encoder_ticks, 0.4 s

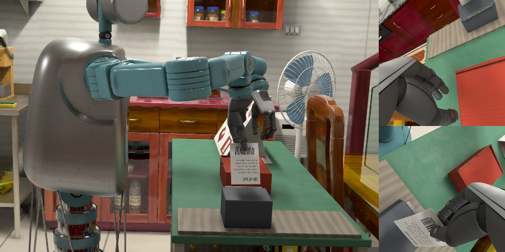R joints 111 64 -94 120 92 -83 -33, 435 -297 194, 15 -53 -84, 11 85 -52, 0, tips 15 40 124, 21 51 124, 4 50 125. L joints 88 5 -65 62 79 -78 -22, 577 -29 175, -4 13 -99, -29 95 14, 30, tips 15 -25 125, 21 -69 125, 4 -69 126. Torso joints 267. Base. Camera -10 -1625 510, 21 96 -19, 98 -21 4
3313,2772,976,3416,3094,1103,1673,0,15,40,124,21,51,124,4,50,125,3052,2109,1312,2748,2947,1157,1801,30,15,-25,125,21,-69,125,4,-69,126,267,0,0,2048

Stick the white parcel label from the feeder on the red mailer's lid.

3321,2658,986,3469,3128,1110,1498,0,16,51,120,21,45,122,4,47,123,3051,2109,1312,2749,2946,1157,1801,30,15,-24,124,21,-69,125,4,-69,126,267,0,0,2048
